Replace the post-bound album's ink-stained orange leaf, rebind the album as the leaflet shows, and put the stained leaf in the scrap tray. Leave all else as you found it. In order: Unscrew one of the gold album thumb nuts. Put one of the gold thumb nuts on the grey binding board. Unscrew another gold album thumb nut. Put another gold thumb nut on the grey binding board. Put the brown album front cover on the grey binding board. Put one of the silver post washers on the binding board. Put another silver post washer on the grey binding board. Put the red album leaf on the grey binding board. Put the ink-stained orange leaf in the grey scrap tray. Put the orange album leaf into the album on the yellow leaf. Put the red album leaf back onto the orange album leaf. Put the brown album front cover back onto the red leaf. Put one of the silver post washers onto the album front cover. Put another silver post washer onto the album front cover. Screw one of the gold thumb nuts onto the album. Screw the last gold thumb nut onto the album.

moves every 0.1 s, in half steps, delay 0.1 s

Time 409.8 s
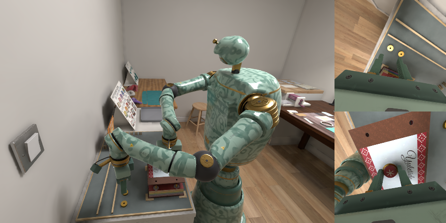C525 R509645406500600499401500485039e508576478 L464640368500600500459500591038e534592349

R492502590
R488502606
R489502612 L502498502500502502503
R489502614 L506500501500508502500
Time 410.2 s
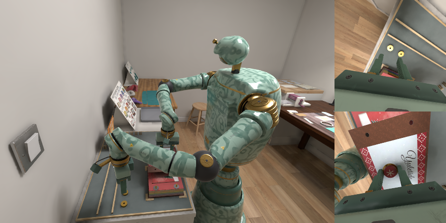C525 R507646426500600498401499485039e501574495 L464640368500600500459500591039e534592349

R490502616 L513500505500520500495
R488502616502502500500 L527502511500546498500
R487502614 L542504517500570500500
R489502614 L553504520500584500500
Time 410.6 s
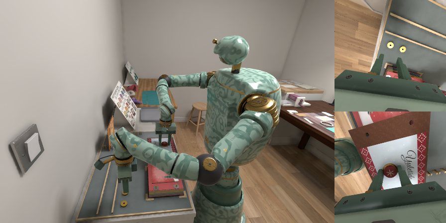C525 R504647451500600498401499486039e499573519 L468640370500600500484500599036e536593347

R489502614 L557504523500592498500e534526478
R488502616 L559504525500596498500e532526482
R488504616504500500500 L559506523500596498500e534522482
R487502614 L559506523500596498500e532518484
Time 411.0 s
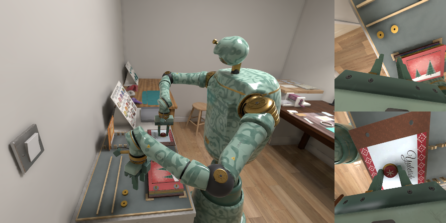C525 R501647476500600499401500486039e505572544 L480641375499600500551501586036e543598342

R488506606 L557506523500594498500e531520486
R492522582 L553504522500588498500e529518489
R494542553 L548506518500580498500e525516491
R497562527 L534504512502554498500
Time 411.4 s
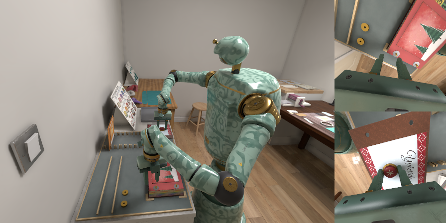C525 R499651496500600500401500486039e517572562 L492643380499600500594501534036e550602339

R499572508 L519502506500528498500
R500554502 L508500503500512500500
R502530500 L502500502
R502512500
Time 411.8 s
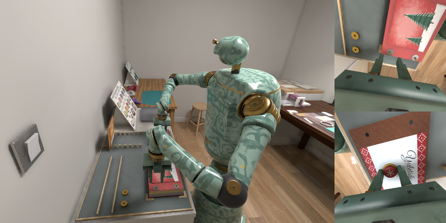C525 R499664498500600500401500486039e518579562 L496643381499600500599501514036e553604337

hold
hold
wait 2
R500498500
hold
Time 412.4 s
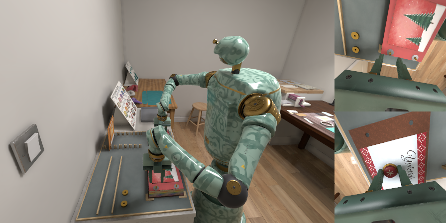C525 R499664498500600500401500486039e518580562 L496643381500600500599500514036e553604338

hold
hold
R500500500500500500515 L502514500500500500493
L500532500
L500544502
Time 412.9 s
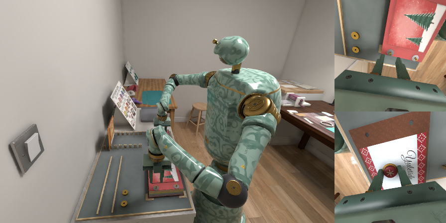C525 R498664498500600500401500486044e518580562 L496644381499600500599500514029e553604338

L500544502
L500532500
R502498500 L502518500
R502494500 L502506500
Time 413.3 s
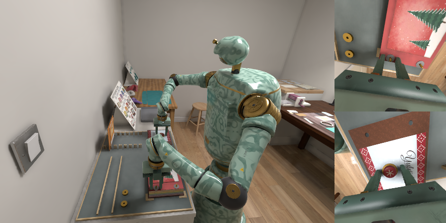C525 R498664498500600500401500486054e518580562 L496653381500600500599500514029e555610340

R502484500 L502502500500500500494
R502462500
R502446498 L500500500500500500476
R500454498
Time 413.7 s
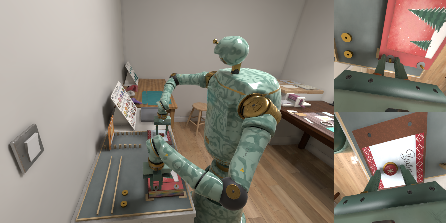C525 R499659498500600500401500486054e518578563 L496654381500600500599500514024e556610341

R500472500
R500486500
hold
hold
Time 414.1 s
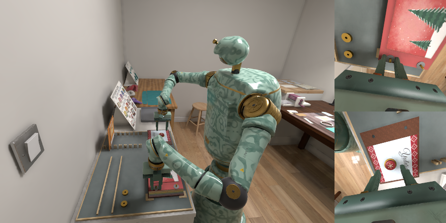C525 R499652498500600500401500486054e519574564 L496654381500600500599500514023e555610341

hold
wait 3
R499498490500500500476 L500488500
R497496474 L500474500
R491492445 L500464500
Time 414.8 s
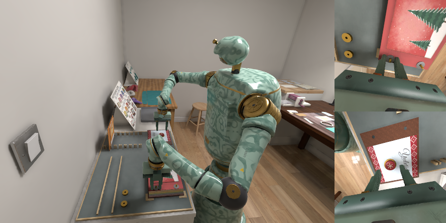C525 R498652497500600500401500486037e518574563 L496653381500600500599500514023e555610340

R488490415498500500500 L500462500
R484488399 L494476501
R483488393 L482492502e486502514
R483486391 L452500506e468508534
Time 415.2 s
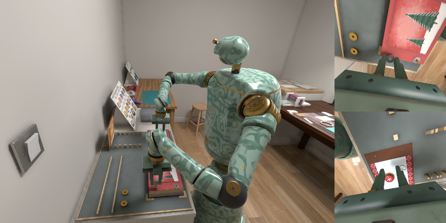C525 R496651481500600500401500486030e508574549 L495646381500600500599500514023e553605339

R481486391 L425504509e450506550
R481488391 L417510510e446506557
R483486391496500500500 L425520509e456508556
R483486389 L454544505e479520545
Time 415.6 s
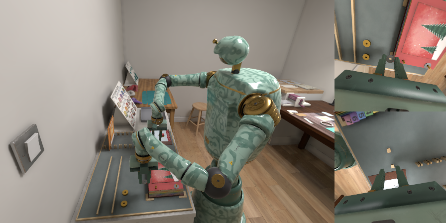C525 R492648457500600500401500486030e500574526 L481648383501600500599499514023e543607348

R483486391 L482566502e504532532
R484488397 L496568498e513532521
R485488407 L500554498
R490492435 L500534500
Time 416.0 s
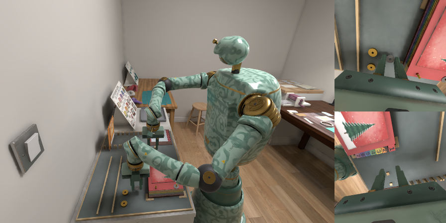C525 R488645433501600499401501486030e500574503 L475660384500600500599499514023e542612356

R494494464 L502518502
L502506502
R498500498
hold
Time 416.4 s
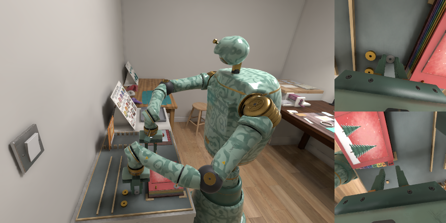C525 R487644423500600499401500486030e502575494 L474664384499600500599501514023e543613357

hold
L500500500
hold
hold
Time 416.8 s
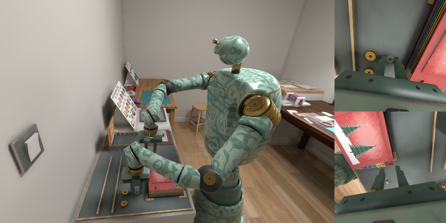C525 R487644423500600498401500486030e502575494 L474664383500600500599500514023e542613357

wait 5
L500498500500500500515
L500498500500500500513
hold
hold
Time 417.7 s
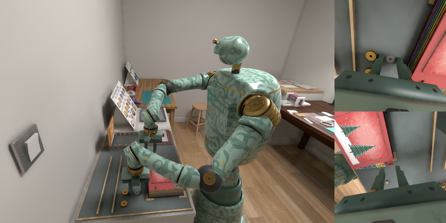C525 R487644423500600498401500486030e502575494 L474664383500600500599500514036e542613357

hold
L502494502
L502484502
L502458502
L502426502
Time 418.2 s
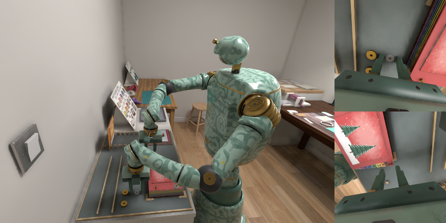C525 R487644423500600498401500486030e502575494 L474662384500600500599500514036e542613357

L516424500
L536442500
L564464500
L593480501
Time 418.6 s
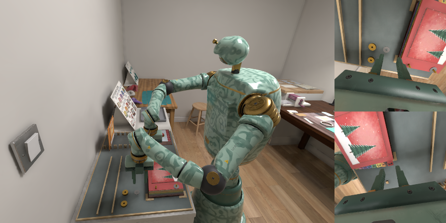C525 R487644423500600498401500486030e502575494 L480647384499600500599501514036e542607351

L609488501
L613490503e562490444
L611490503e561490451
L605490502e557484455
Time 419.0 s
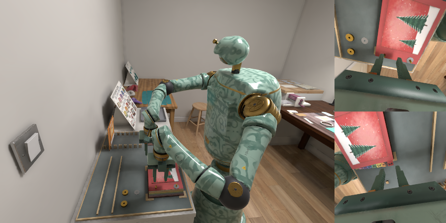C525 R487644423500600498401500486030e502575494 L503645384498600500599502514036e555605338

L583494500e544484467
L552496500
L526498501
hold
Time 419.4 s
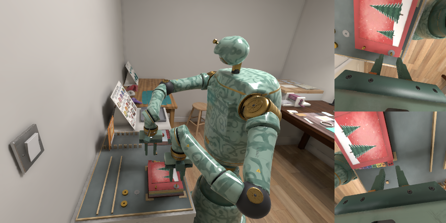C525 R487644423500600498401500486030e502575494 L518643384499600500599501514036e565603330

hold
hold
hold
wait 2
L500516500498500500493
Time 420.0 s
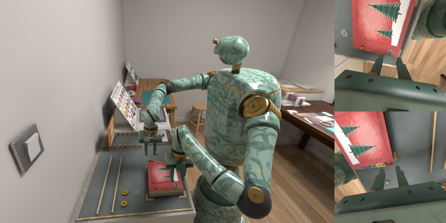C525 R487644423500600498401500486030e502575494 L518643384500600500599500514036e565602330

L500532502
L500542502
L500544500
L502532500
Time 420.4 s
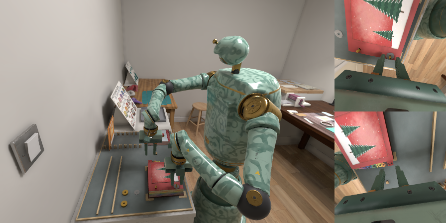C525 R487644423500600498401500486030e502575494 L518651384500600500599500514029e566606331

L502518500
hold
L500502502
L500502502500500500494
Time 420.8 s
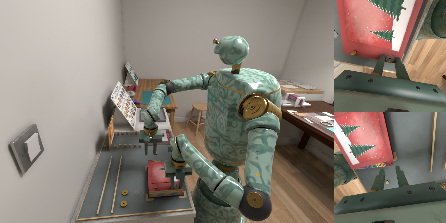C525 R487644423500600498401500486030e502575494 L518654384500600500599500514029e568608332

hold
hold
hold
L500502500500502500490
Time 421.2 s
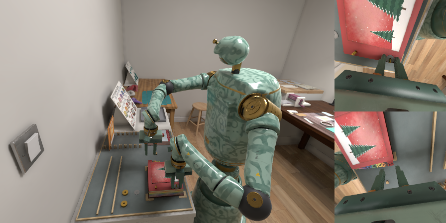C525 R487644423500600498401500486030e502575494 L518654384500600500599500514024e568608332

L500502500500502500490
L500502500500500500490
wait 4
L500488502
L500474502e493490495
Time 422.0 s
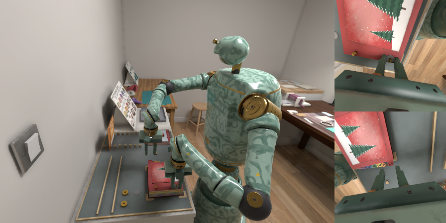C525 R487644423500600498401500486030e502575494 L518654384500600500599500514023e568608332

L500464500e489484493
L500462500e487480491
L496476498
L485492494
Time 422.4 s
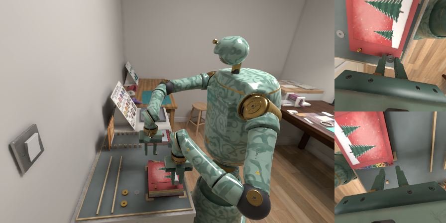C525 R487644423500600498401500486030e502575494 L518647384499600500599501514023e566605331

L458500485
L429500476
L410500470
L401500465500500502490e456512535
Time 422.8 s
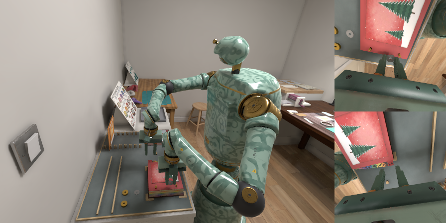C525 R487644423500600498401500486030e502575494 L509647381500600500599500514021e561605333

L399500464500500502490e451512542
L401502465500500502490e447506545
L414506470e453504542
L431516476
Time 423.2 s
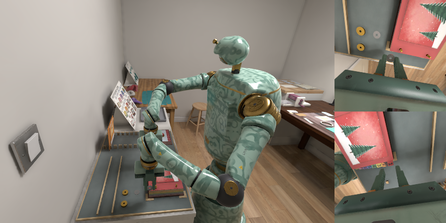C525 R487644423500600498401500486030e502575494 L487647374501600500599499514021e550606341

L458542485
L483566494
L496568498
L500554500
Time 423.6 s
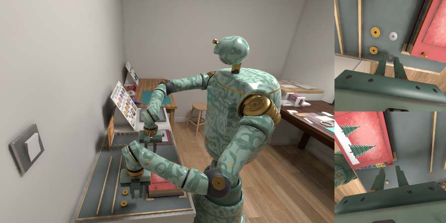C525 R487644423500600498401500486030e502575494 L477656370501600500599499514021e546610349

L500534500
L502518500
L502506500
L502504500
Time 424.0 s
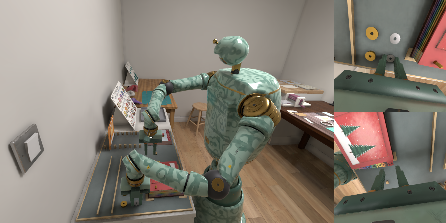C525 R487644423500600498401500486030e502575494 L476664370500600500599500514021e547613351

hold
hold
L500500500
hold
hold
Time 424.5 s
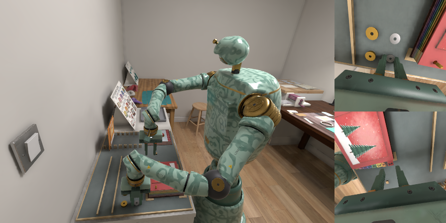C525 R487644423500600498401500486030e502575494 L476664370500600500599500514021e547613351

hold
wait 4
R500514500 L500498500500500500515
R500530500498500500500
R500544500
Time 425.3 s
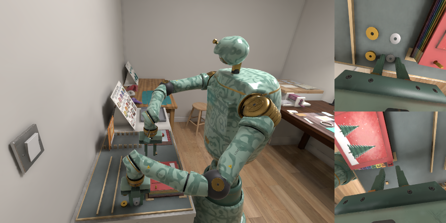C525 R486647423500600498401500486030e502576494 L476664370500600500599500514036e547613351

R498548502
R500538500500498500500
R502522500
R502510500 L502492500
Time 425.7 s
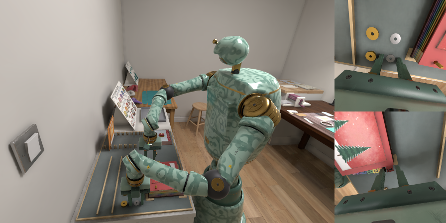C525 R486655423501600498401500485030e503582493 L476664370500600500599500514036e547613351

R500502500500500500470 L504480502
L502450502
L500422502
L500412500
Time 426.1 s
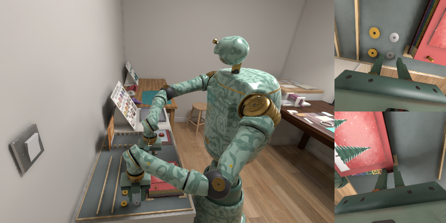C525 R486656423501600498401500485018e503583492 L476657370499600500599501514036e546611349

L500414500
L502438500
L502464502
hold
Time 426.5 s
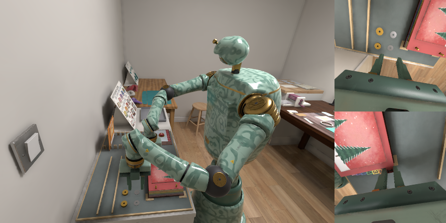C525 R486656423501600498401500485018e503583492 L476641370499600500599501514036e543603345

L500494500
hold
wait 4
R502498502
hold
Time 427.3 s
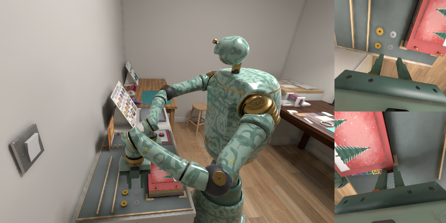C525 R486656423501600498401500485018e503583492 L476640370500600500599500514036e543601345

hold
hold
R502484500
R502468500
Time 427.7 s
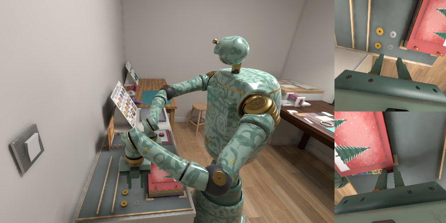C525 R486656423500600498401500486018e503583493 L476640370500600500599500514036e543601345

R500452500
R502444500
R500460502500502500500
R496484504500508500500
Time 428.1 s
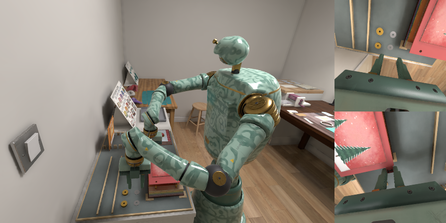C525 R486646423500600497401500485018e502577494 L476640370500600500599500514036e543601345

R486498516500528498500
R475502529500554498500
R463504543500578498500
R454504550500592498500 L502500502500498500493
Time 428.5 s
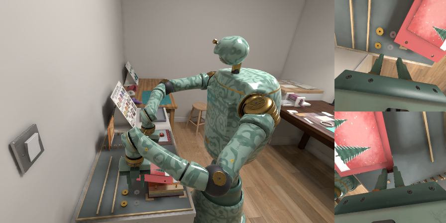C525 R482646427500600498401501516018e501575496 L476640370500600500599500514036e543601345

R450506552502598498500e495482529 L506500503500490500500
R452506554502600498500e495480523 L515502506500478500500
R452504554502600500500 L534504512500452500500
R454506550500594500500 L551506522500428500500
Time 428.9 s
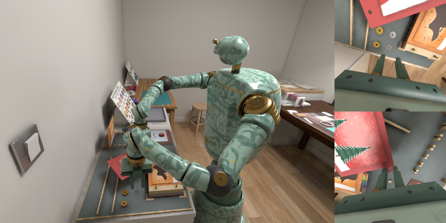C525 R471647439500600499439501580018e500571502 L479641371500600500596500527029e544601344

R464520538500574500500 L561508525500410500500e534496468
R477538527500548502500 L566510526500402500500e535496470
R489556513500524502500 L568512528502402500500e533490470
R496564502 L568512528502402500500e529488470
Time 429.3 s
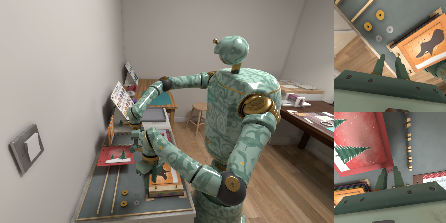C525 R464654447500600500484500599018e499573505 L492643377499600499558501582029e551600337

R500550500 L566510526502406498500e525488475
R502530500 L559508523502416498500e522490481
L540504517500442500500
R502502500 L523504509500468500500
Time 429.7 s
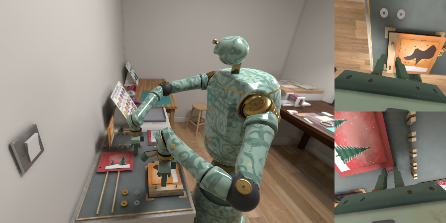C525 R464663447500600500486500599018e501580503 L505645382500600500496500600029e557598331

L511502505502486498500
L504500502
L500498500500500500500
hold
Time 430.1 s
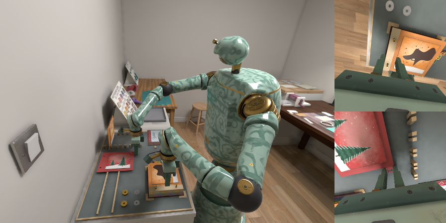C525 R464663447500600500485500599018e501580503 L507645383500600500486500599029e558597330

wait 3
R500500500500500500514 L502512502
R500500500500500500512 L500528502
L500542500
L500544500
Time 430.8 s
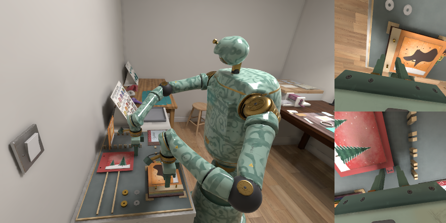C525 R464663447500600500485500599030e501580503 L507648383500600500486500599029e558599331

L500534502
R502496500 L500520500
R502484500 L500508500
R500466500 L502502500500500500471
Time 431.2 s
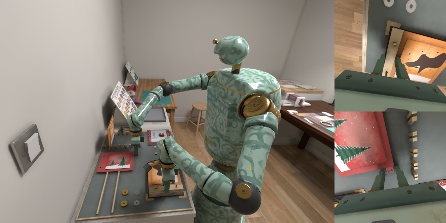C525 R464663447500600500485500599030e501580503 L507656383500600500486500599029e560603333

R500436500
R500416500
R502428500
R502454500
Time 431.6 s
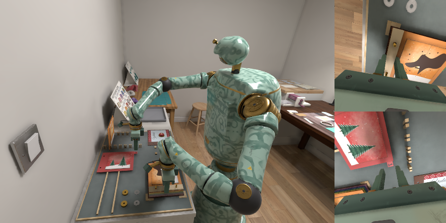C525 R464651447499600500485500599030e499572506 L507656383500600500486500599023e560603333

R500478502
hold
R500498500
hold
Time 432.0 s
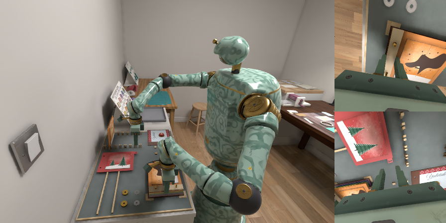C525 R464645447500600500485500599030e499568507 L507656383500600500486500599023e560603333

hold
hold
R505500495500492500500 L500490500
R515500488500478500500 L500476500
R531500476500452500500e501498490 L502460500
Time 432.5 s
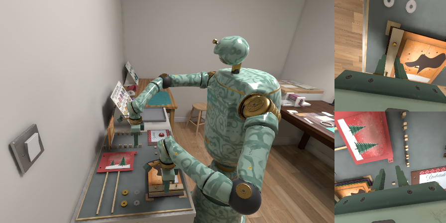C525 R464645446500600500481500598030e499569507 L507655383500600500486500599023e560603332

R546500462500428500500 L502450502
R557500453500412500500 L502462500
R561502451500404500500 L502482496
R561502451502402500500 L504488481
